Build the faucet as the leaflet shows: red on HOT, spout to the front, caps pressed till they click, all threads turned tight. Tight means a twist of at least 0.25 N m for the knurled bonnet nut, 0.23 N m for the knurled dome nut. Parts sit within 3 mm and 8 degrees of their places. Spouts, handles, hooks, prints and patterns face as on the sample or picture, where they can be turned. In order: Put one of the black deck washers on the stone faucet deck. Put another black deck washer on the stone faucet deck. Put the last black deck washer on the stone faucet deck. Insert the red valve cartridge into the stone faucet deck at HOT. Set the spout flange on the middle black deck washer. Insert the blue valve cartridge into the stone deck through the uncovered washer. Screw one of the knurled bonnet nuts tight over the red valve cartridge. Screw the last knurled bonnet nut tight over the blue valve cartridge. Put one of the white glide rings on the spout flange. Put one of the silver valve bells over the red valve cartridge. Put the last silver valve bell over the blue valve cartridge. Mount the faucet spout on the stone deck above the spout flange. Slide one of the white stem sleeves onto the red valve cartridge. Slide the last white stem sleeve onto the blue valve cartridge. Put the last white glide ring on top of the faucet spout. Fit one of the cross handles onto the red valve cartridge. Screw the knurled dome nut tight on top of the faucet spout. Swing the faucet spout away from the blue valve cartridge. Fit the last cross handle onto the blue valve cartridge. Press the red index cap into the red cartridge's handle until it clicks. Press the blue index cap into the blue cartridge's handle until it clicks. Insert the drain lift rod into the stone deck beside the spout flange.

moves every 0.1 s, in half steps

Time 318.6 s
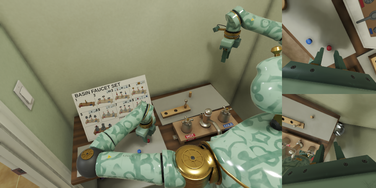C544 R597635440500600500566500575032e652598397 L487694366501600500554500584034e444630308

hold
hold
L501506498
L500516500
L500526500
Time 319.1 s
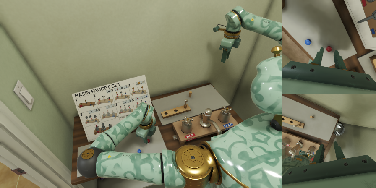C544 R597635440500600500566500575032e652598397 L487697366501600500554500584034e444631309

L498530499
L498526499
L501516498
hold
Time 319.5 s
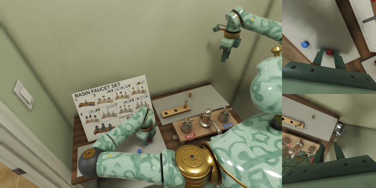C544 R597635440500600500566500575032e652598397 L488702366501600500555500584034e444632309

hold
L498498499500500503475
hold
L500500500500500500500
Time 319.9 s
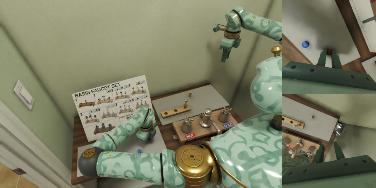C544 R597635440500600500566500575032e652598397 L487702366499600500555500584017e444632310

hold
hold
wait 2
L501492498
L501484498
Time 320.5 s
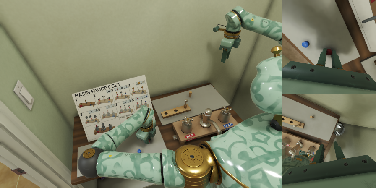C544 R597635440500600500566500575032e652599397 L487701366500600500555500584017e444632310

L500482500
L503482500
L513480503500498500500
L528476511
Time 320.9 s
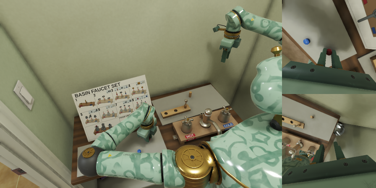C544 R597635440500600500566500575032e652598397 L489697367500600500554500584017e444631310

L550464519500496500500
L570450526500492500500
L581442528500492500500e524480585
L585438524500492500500
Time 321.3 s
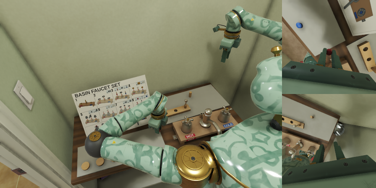C544 R597635440501600500566500575032e652598397 L504686372499600500549500587017e447629324

L588436518498492499500
L589438511498492499500
L590438506501492498500
L591438499501492498500
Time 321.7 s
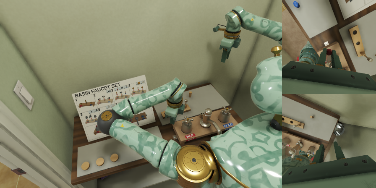C544 R597635440501600500566500575032e652598397 L523672375499600501544500590017e456624343

L587440494498492499500
L579446492498492499500
L560460492
L539474494501496498500
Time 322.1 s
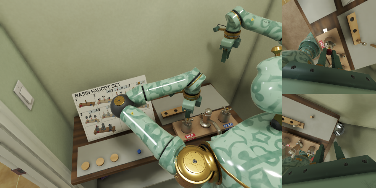C544 R598635440500600500566500575032e652598397 L538662373499600500540500592017e468618356

L518490494
L505502497500500500500
L500512500
L500516500
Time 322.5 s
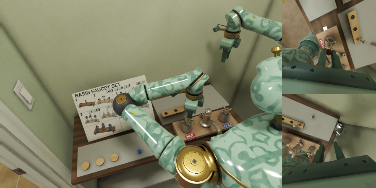C544 R597635440500600500566500575032e652598397 L540662373499600500539500592017e470618358

L498512499
L498508499
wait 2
L501500498
hold
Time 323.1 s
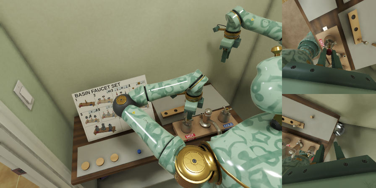C544 R597635440500600500566500575032e652598397 L540665373499600500539500592017e470619358

hold
hold
L493506502
L486514504
L490516502
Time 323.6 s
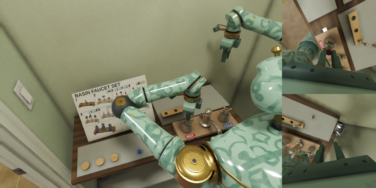C544 R597635440500600500566500575032e652598397 L538666374500600500539500592017e469620357

L496514499
L501512498
L503510500
L503508500
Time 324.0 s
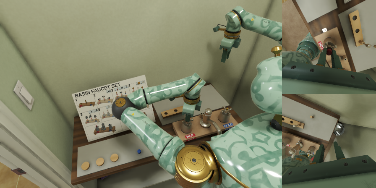C544 R597635440500600500566500575032e652598397 L538669374499600500539500592017e468622357

L500508500
hold
hold
hold
L501504498
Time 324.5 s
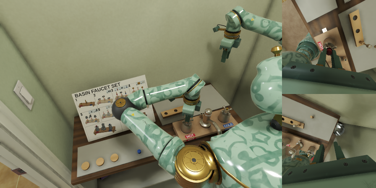C544 R597635440500600500566500575032e652598397 L538670374499600500539500592017e468623357

L501510498
L498516499
L498522499
L498526499
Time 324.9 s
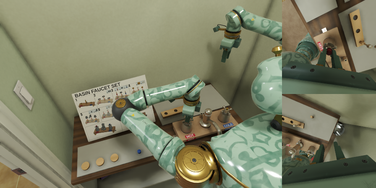C544 R598634440500600500566500575032e652598397 L538671374500600501539499592017e468624357

L498530499
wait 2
L498522499
L498514499
L498506499
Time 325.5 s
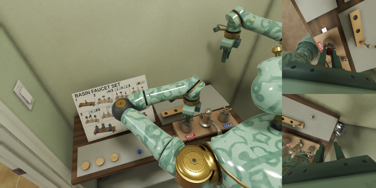C544 R598635440500600500566500575032e652599398 L538671374500600501539500592017e468624357

L498498499
L498496499
hold
hold
hold
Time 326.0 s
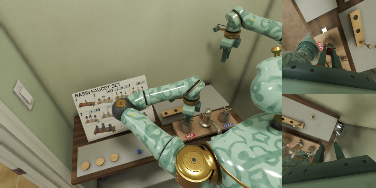C544 R598635440500600500566500575032e652598397 L538671374500600500539500592017e468624357

L498496499500500500511
hold
hold
L501498498
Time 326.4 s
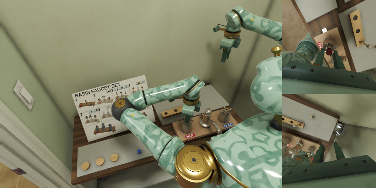C544 R597635440500600500566500575032e652598397 L538671374500600500539500592028e468623356

hold
L501494498
L500488500
L500486500
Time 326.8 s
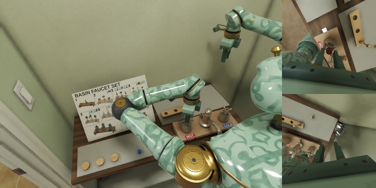C544 R597635440500600500566500575032e652598397 L538670374500600500539500592028e468623357

L498486499
L484492500
L465496501
L436498503
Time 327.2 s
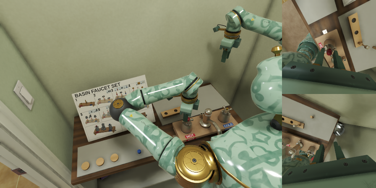C544 R598635440500600500566500575032e652598397 L534668374500600500539500592028e465621354

L412500503500500500506
L398500499
L393500492
L394502482
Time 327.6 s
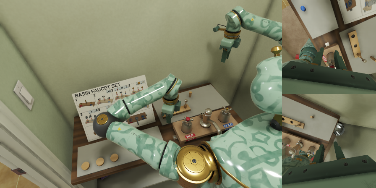C544 R597635440500600500566500575032e652598397 L514668374500600500539500592034e452621336

L397508472
L405524463
L416540456
L424554450
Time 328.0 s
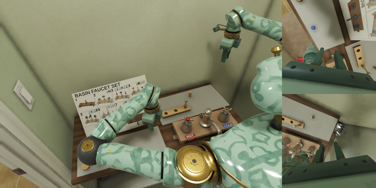C544 R597635440500600500566500575032e652598397 L493673366501600500539500592034e444624313

L430562447
L435564446
L442558447
L457542458
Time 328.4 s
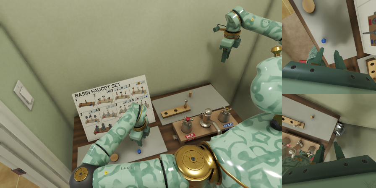C544 R597635440500600500566500575032e652598397 L479686355500600500539500592034e443628292

L474528472
L488518487
L495512496
L500514500
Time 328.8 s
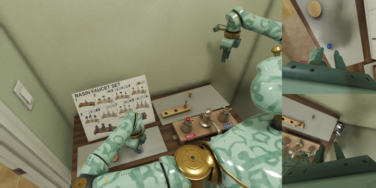C544 R597635440500600500566500575032e652598397 L476691351500600500539500592034e444628286

L500516500
L500512500
L500508500
L501504498
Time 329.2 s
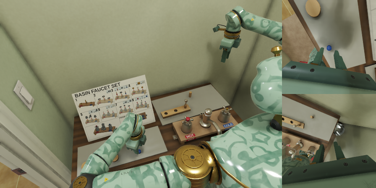C544 R597635440500600500566500575032e652598397 L475694352500600500539500592034e444628287

L501502498
hold
L500500500
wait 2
L500508500
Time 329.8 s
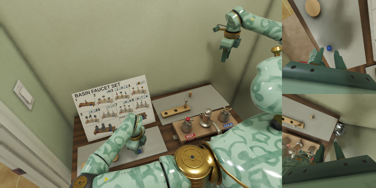C544 R597635440500600500566500575032e652598397 L476695352500600500539500592034e444629287

L500516500
L500524500
L500530500
L500524500
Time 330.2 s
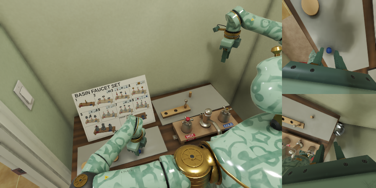C544 R597635440500600500566500575032e652598397 L476700352500600500539500592034e444629288

L501514498
L501506498
hold
hold
